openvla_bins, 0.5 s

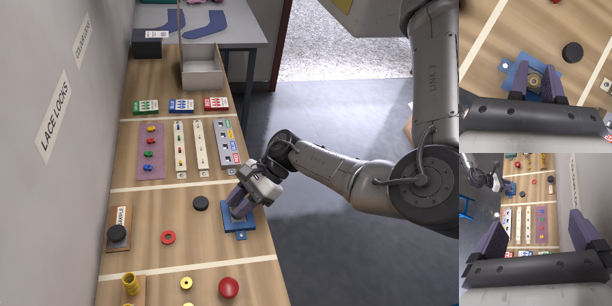R -234 -376 686, 16 97 -16, -96 12 -23, 94. L 17 121 722, -65 73 23, -50 -63 59, 24. Camera 638, 6 -71 -70

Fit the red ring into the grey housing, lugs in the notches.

128 128 128 128 128 128 255 110 117 105 127 140 143 102
